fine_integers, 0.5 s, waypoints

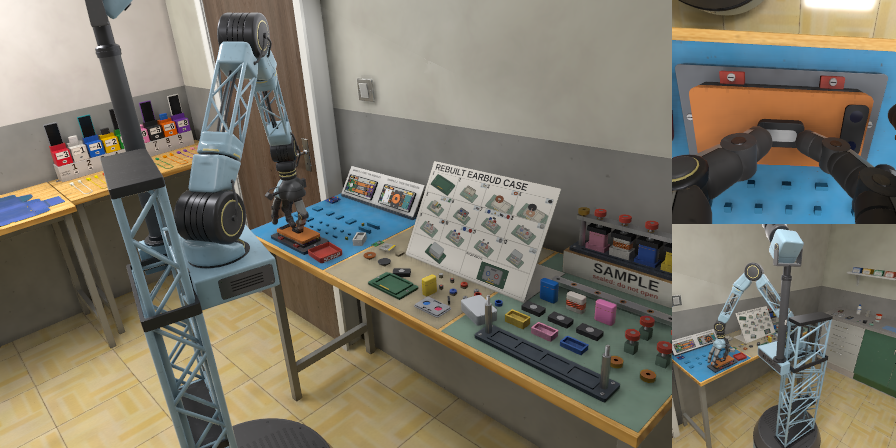R 412 416 70, 0 0 -100, -23 97 0, 20, tips 0 -23 176, 30 95 176, 0 20 179, -30 95 176. Camera -138 -1312 851, 34 85 -41, 90 -42 -12
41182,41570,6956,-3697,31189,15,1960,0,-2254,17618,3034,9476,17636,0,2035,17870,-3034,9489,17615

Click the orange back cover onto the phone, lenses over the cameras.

41211,41588,6040,-3578,31229,2,459,0,-1443,17341,3034,9541,17579,0,761,17404,-3034,9449,17633
